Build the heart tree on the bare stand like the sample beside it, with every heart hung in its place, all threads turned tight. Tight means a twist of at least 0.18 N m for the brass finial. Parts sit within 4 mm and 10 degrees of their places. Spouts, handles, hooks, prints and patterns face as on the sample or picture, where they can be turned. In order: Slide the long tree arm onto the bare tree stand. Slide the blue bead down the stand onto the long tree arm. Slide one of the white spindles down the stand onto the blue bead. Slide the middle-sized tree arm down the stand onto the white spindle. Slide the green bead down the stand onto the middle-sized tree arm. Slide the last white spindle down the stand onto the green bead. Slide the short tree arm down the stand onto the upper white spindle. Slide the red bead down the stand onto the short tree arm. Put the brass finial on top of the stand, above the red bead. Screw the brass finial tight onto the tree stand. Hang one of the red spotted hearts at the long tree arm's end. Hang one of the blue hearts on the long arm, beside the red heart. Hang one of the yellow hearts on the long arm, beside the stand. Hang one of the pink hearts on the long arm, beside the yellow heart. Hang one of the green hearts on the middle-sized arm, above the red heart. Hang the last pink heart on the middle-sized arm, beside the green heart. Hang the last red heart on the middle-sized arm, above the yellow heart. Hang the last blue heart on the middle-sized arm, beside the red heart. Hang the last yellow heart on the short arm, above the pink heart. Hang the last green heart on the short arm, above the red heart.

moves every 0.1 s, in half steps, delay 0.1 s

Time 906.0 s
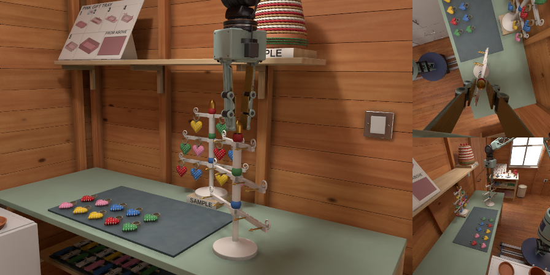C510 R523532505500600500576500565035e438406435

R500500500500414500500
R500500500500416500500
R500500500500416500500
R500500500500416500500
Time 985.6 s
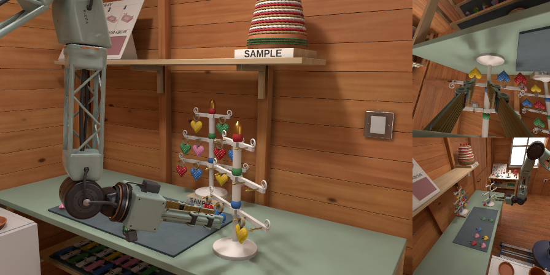C510 R500594487580537547451495587037e430445444

R421502582491486537500
R425504590490484539500
R425502590488484538500
R423502589488484538500
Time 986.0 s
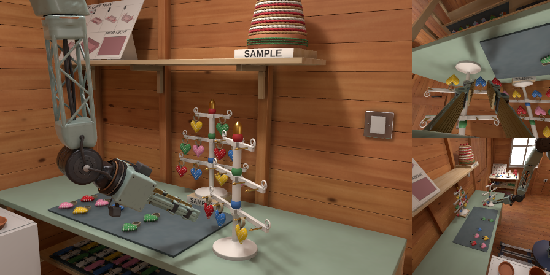C510 R485595505565557551445488583037e415432442

R423502589486482538500
R425502590485482535500
R427500590486482533500
R425500590484482532500
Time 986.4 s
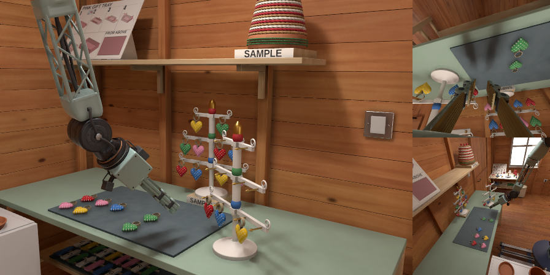C510 R469596523545574550440484579037e406425441

R425502588482482532500
R425500590481482529500
R427502590480482527500
R425500594478482524500
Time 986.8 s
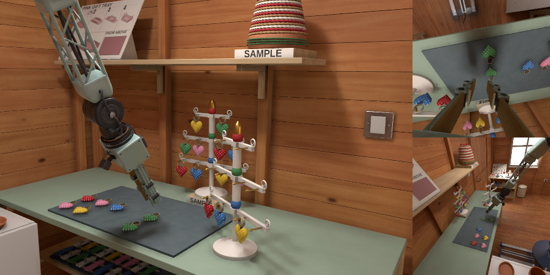C510 R454597540523587543435481574037e402427445

R418496602477482522500
R415498599477484522500
R425504588478484520500
R425506590477484517500
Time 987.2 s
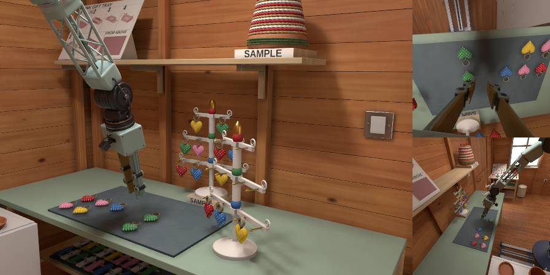C510 R438597559507596527430486570037e396436457

R425506590477484517500
R428506587478484513500
R428508587479484511500
R432512582480486508500
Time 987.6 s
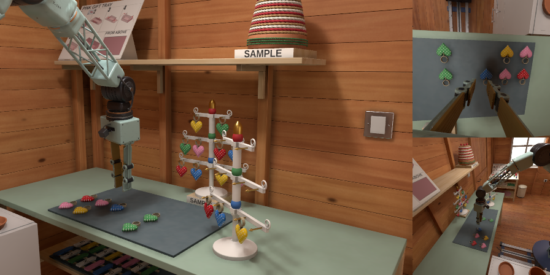C510 R422597577496600509423492564037e391454473

R440516576481488506500
R446524566483490505500
R452536561483492505500
R464544546489494502500
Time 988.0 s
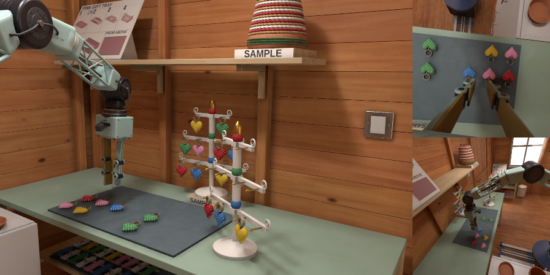C510 R411601591493600493419498558037e386479489

R478544530493498502500
R491530514
R500522506502500501500
hold
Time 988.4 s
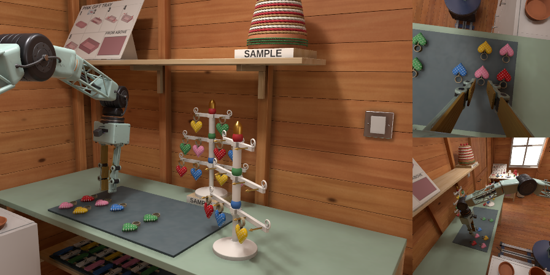C510 R407608595493599489418501558037e385492494

R502502501
hold
hold
hold
R500502500
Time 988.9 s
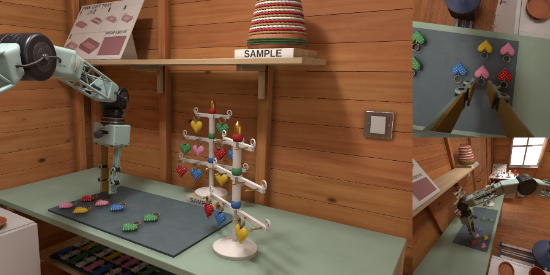C510 R407608595493599490418500557037e385491494

R500510500
R502520501
R501534503
R501540503
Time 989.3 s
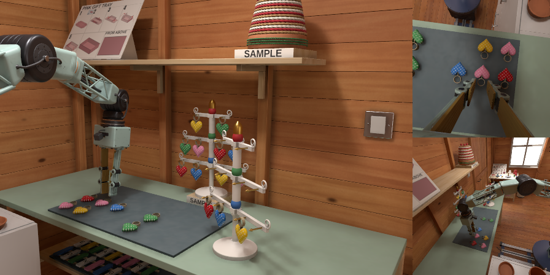C510 R408612595493599490418500557037e385493495

R502534501
R502520501
R500508500
hold
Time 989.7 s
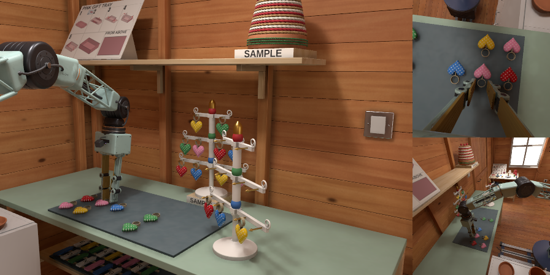C510 R408617596493599490418500557037e385496496

hold
R500500500500498500475
hold
R500500500500500500500
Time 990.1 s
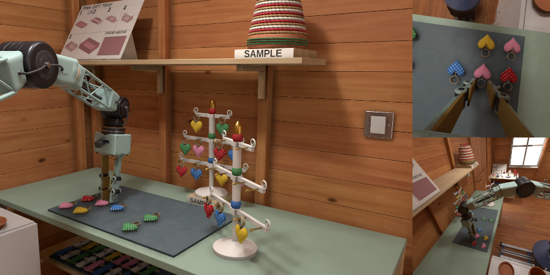C510 R408617596493599490418500557031e385496496

hold
hold
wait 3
R500492500
R503482499
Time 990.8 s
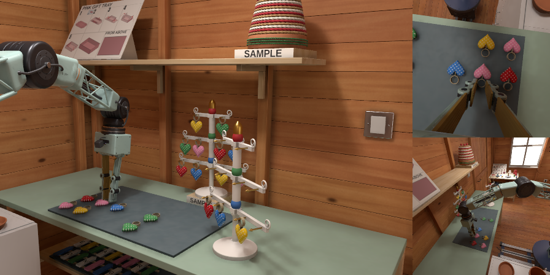C510 R408617596493599490418500557026e385496495

R504468495
R509460488500502500500
R521456471504504499500
R536460454509504499500
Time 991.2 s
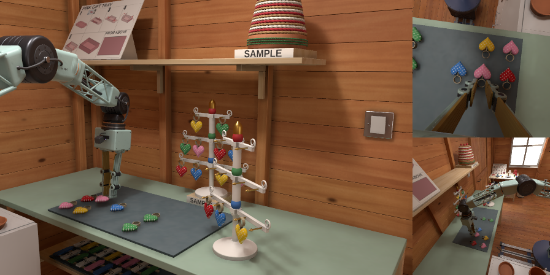C510 R409610594493599491418500558026e386487492

R547470436515506499500
R555478426518508496500
R561482416519510494500
R564484413520510492500
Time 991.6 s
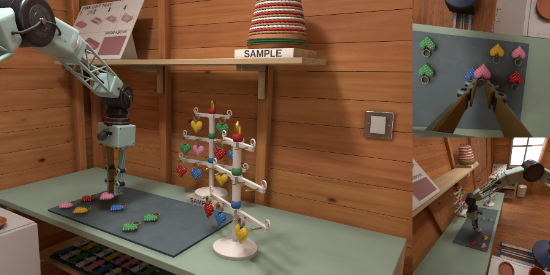C510 R419605581495600503421494561026e392461478

R567486410521510490500
R570486408521512489500
R567484410522512487500
R567486410523512485500
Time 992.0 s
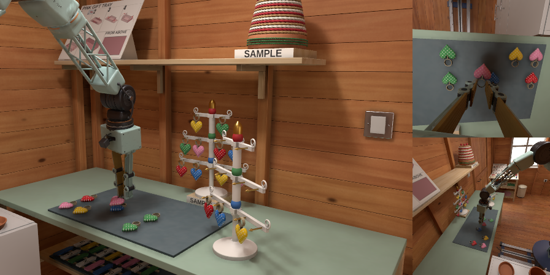C510 R433602562503598521426488566026e397440460

R567486410521512482500
R567486410521512482500
R569486410520514480500
R569488410520514480500
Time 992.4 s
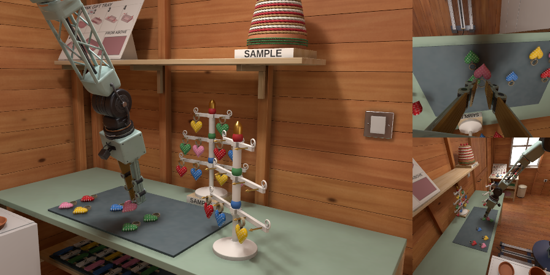C510 R447599543516591537430484569026e400428446

R566488411520514480500
R573488405518512479500
R581488402519514477500
R572488407518514475500
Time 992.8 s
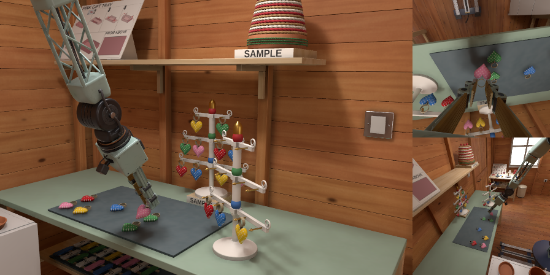C510 R461596524532581549434483573026e406422437

R572488409517516472500
R572490409515516471500
R571490411513516471500
R573490412513516471500
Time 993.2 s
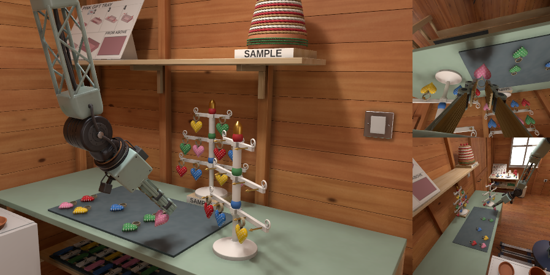C510 R475593505550567555437485576026e414424433

R573488412514516469500
R571488411514516467500
R574492414512518466500
R576498419511518464500
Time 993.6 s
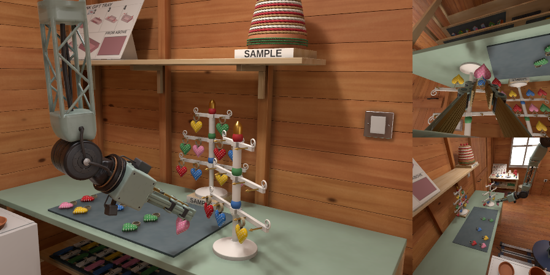C510 R490590486567550555442489581026e428432432

R582508426511518464500
R589516432512518462500
R589522443512516462500
R582524457511514464500
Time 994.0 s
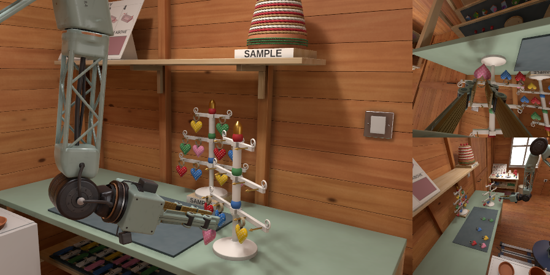C510 R507591471581530550449496586026e447451435

R567522473508510471500
R551516489505508481500
R532510499503504491500
R519506505
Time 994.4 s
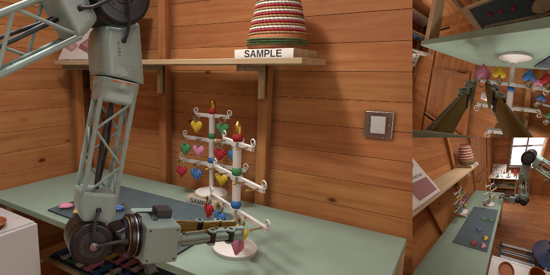C510 R519594465588513546453500588026e457467436

R511504506
hold
hold
hold
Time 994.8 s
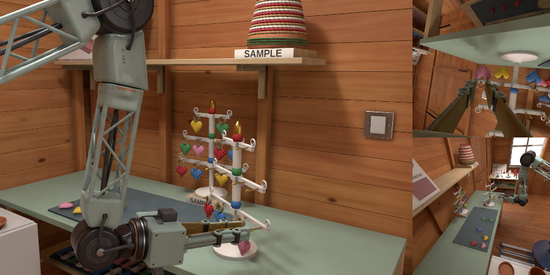C510 R521595466588512546454500589026e457467436

hold
R504500501499500502500
R509500505499500504500
R518498509498500506500
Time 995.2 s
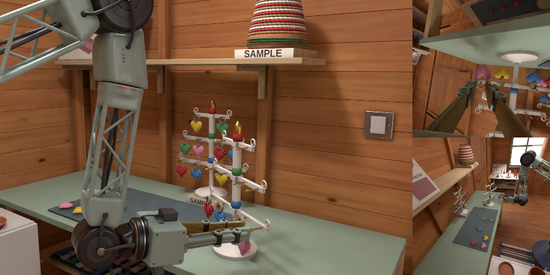C510 R522595467588513546454499589026e457466436

R525500513499500508500
R531500515
R529500515
R524502511
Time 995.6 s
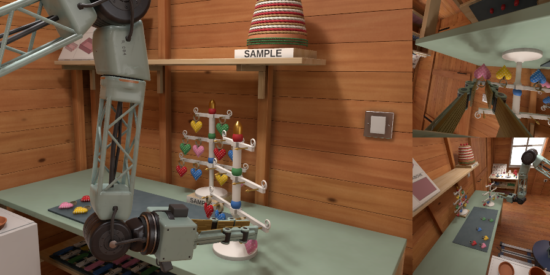C510 R527595470587516546454498589026e457463434

R516506508
R509508505
R503506503500500500510
R500502500500500500509
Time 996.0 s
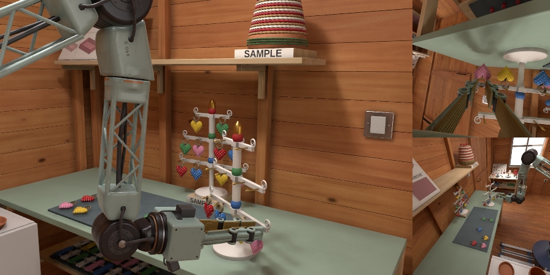C510 R530596471587516546454498589026e458464433

R500500500
R500500500
hold
hold
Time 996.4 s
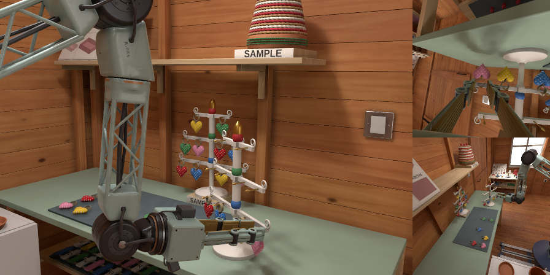C510 R530596471587516546454498589036e458464433

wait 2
R495500496
R486498493501500498500
R469496485504502495500
R453494478505502493500
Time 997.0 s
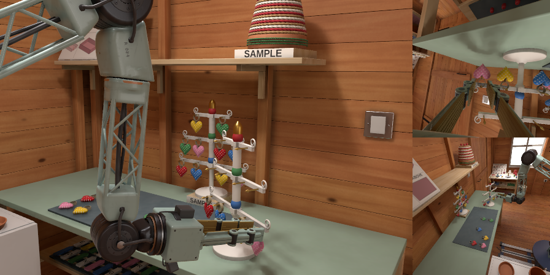C510 R528596470587515546454498589036e458465434

R440494483502500501500
R434494493495496513500
R434496517489494524500
R439500539486492531500
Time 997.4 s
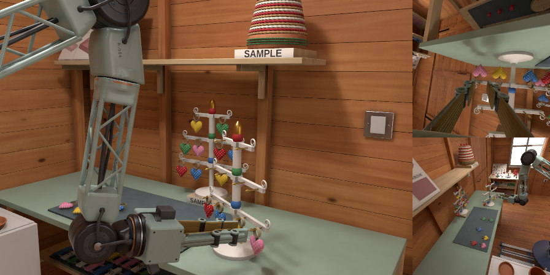C510 R516595467586520547453497588036e451459436

R445502563485490535500
R452502574484488539500
R453502581482486538500
R453502581481484540500
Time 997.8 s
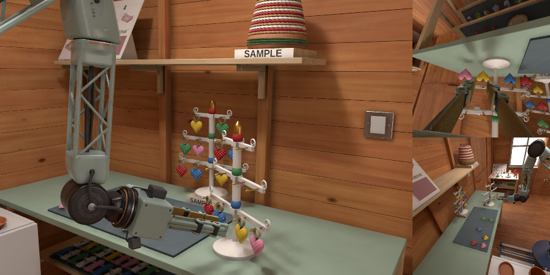C510 R505595480576542549448494585036e435440434

R453502581481484540500
R454500579479484539500
R453502581478484537500
R453500581479484535500
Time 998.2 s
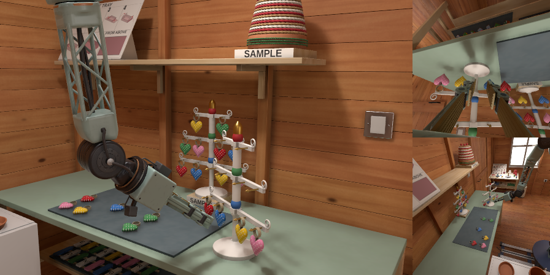C510 R495596497558565549442491581036e422427431

R456500580477484534500
R456502580475484533500
R456502580475482533500
R455502582476482532500
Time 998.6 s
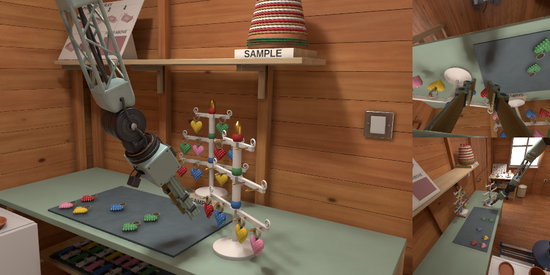C510 R486597513537584541436491577036e416425433

R458500580473484528500
R449500594471482526500
R451502587471484526500
R459506579471484526500
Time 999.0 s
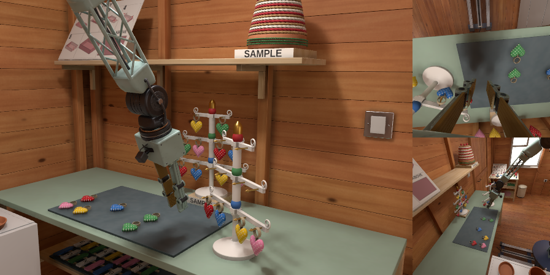C510 R476597530516596525429493571036e415433444

R455506582472484524500
R458508580473484522503
R461514573473486520500
R465518568473486516500
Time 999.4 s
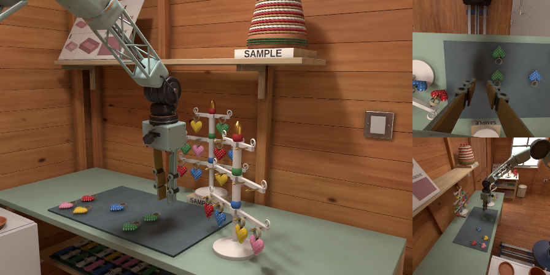C510 R467597546498600504423496564036e417453460

R468528559476488514500
R474536552479490511500
R482542538484494509500
R487542525489496507500
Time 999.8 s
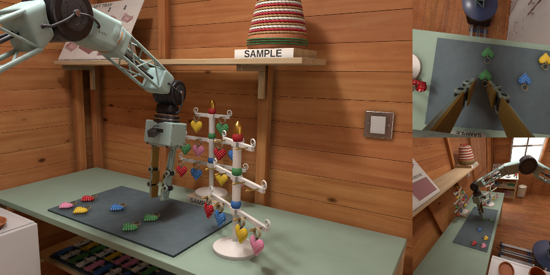C510 R461602558489598486418499558039e417477476

R496534511495498502500
R502524505
R502512501
hold
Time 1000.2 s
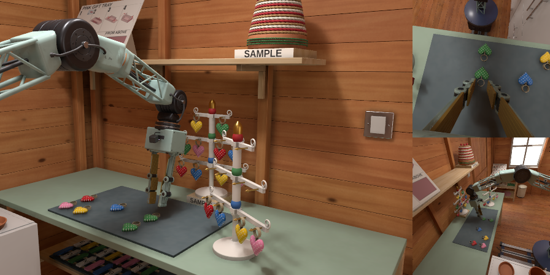C510 R459608561487597481418500557039e418485479

hold
hold
R500500500
hold
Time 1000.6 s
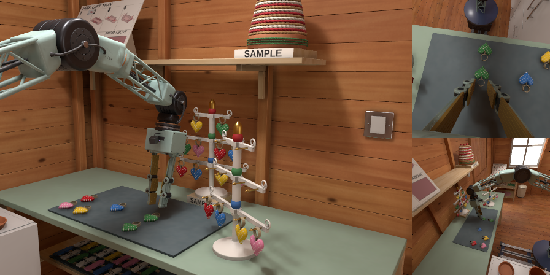C510 R459608561488598482418500557039e418484479

hold
R500510500
R500522500
R502536501
R502540501
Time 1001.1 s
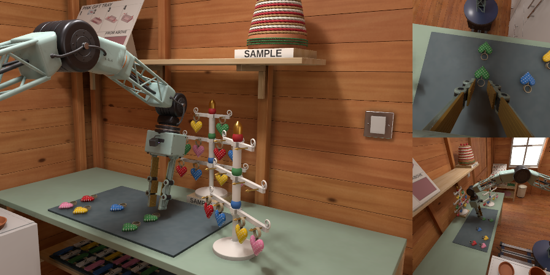C510 R459612561487598482418500557039e418487479

R502532501
R499520502
hold
R500504500
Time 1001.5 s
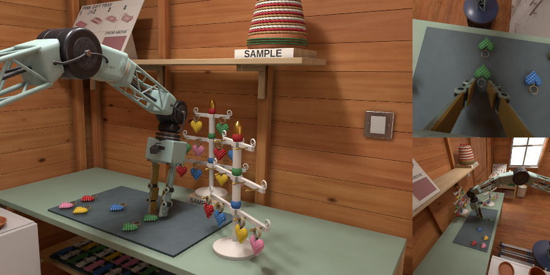C510 R459617561487597482418500557039e419490480

hold
R500500500500498500473
hold
R500500500500500500500
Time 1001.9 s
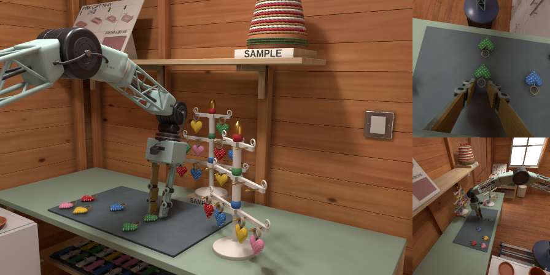C510 R459617561488598482417500556037e418490480

hold
hold
hold
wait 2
R500492500
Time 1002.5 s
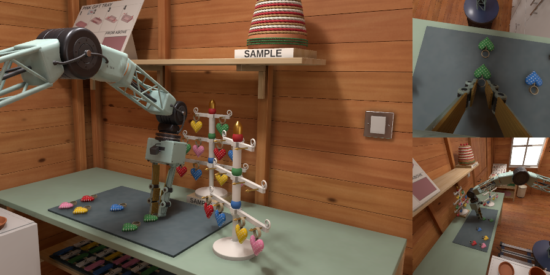C510 R460617561488598482417500556026e419489480

R500482500
R501468498
R501458496502502501500
R505452491508504501500
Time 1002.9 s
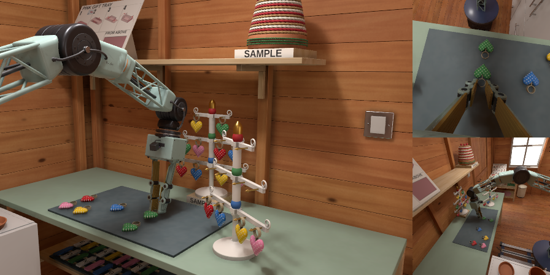C510 R460611561488598482418500557026e418485479

R510452484515506499500
R515458478524510498500
R516464474527512495500
R517468470531514492500
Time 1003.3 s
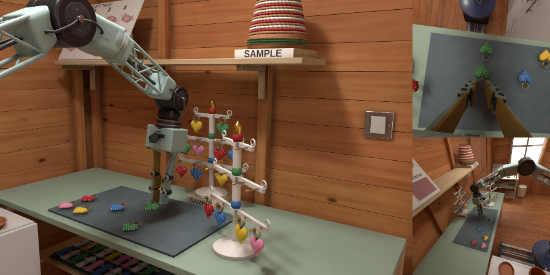C510 R462603557489599497421493561026e418465468

R517468470531514490500
R518468468530514488500
R517470470528516487500
R517470470525516484500
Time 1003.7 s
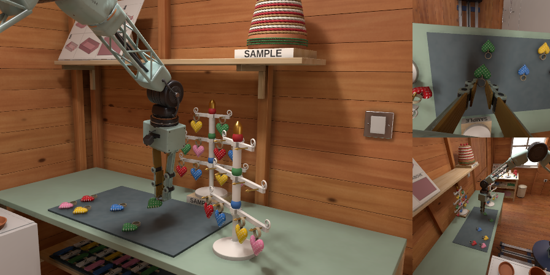C510 R466597551498598520427485567026e416444454

R519470471525516484500
R519470471524516481500
R519472471522516480500
R517470472523516478500
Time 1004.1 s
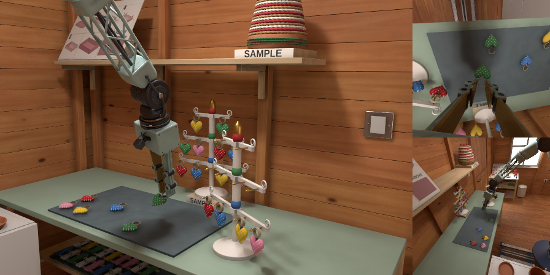C510 R470591544513592537433481572026e412431443

R517470470521516478500
R518472468520516475500
R518472468518516475500
R518476468518514473500
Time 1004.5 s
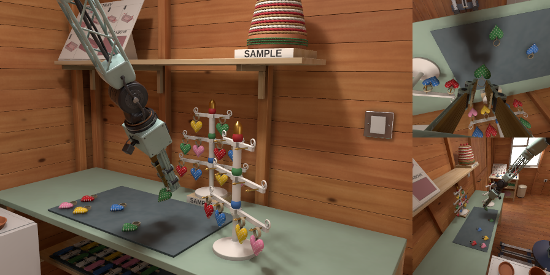C510 R473584539533582548438480576026e406422437

R523480461517514472500
R520474469515514471500
R520472469514516469500
R520472469512516466500
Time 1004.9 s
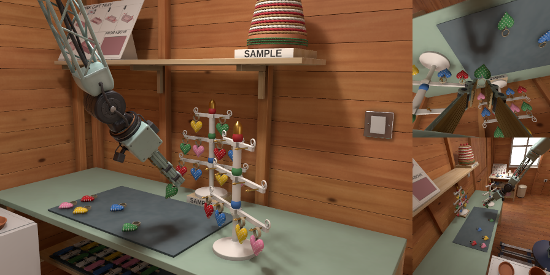C510 R477579531552567553442483579026e402420436

R518474473510516465500
R518474473510516465500
R520474473511516464500
R523478477510514461500
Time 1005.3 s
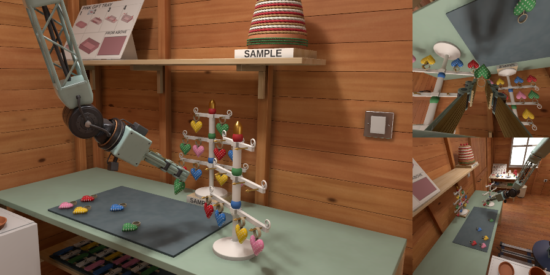C510 R481573525570549552446489584026e399423441

R527486478508516460500
R531492484507516464500
R532496493507514469500
R531500503504510478500
